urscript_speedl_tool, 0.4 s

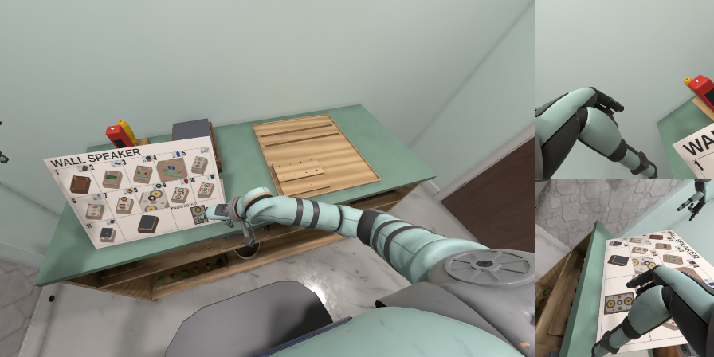R -144 540 249, -24 96 14, -96 -26 13, 62, tips 12 -12 103, 13 89 104, 6 36 62. L -577 287 319, -18 92 34, 43 38 -82, 59, tips 12 10 103, 13 -85 105, 5 -36 63. Base. Head -17 47. Camera 634, 2 79 61, 100 -3 0

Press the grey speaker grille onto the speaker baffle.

speedl(in_tool([-0.097, -0.169, -0.109, 0.00, 0.00, 0.00]), a=5) # right
rq_move(59) # right
set_thumb([0.000, 0.000, 0.000]) # right
set_index([-0.003, -0.003, 0.001]) # right
set_middle([0.000, 0.000, 0.000]) # right
speedl(in_tool([0.001, 0.000, 0.000, 0.00, 0.00, 0.00]), a=5) # left
rq_move(68) # left
set_thumb([0.000, 0.000, 0.000]) # left
set_index([0.000, 0.000, 0.000]) # left
set_middle([0.000, 0.000, 0.000]) # left
set_base([0.000, 0.000, 0.000])
set_head([0.00, 0.00])
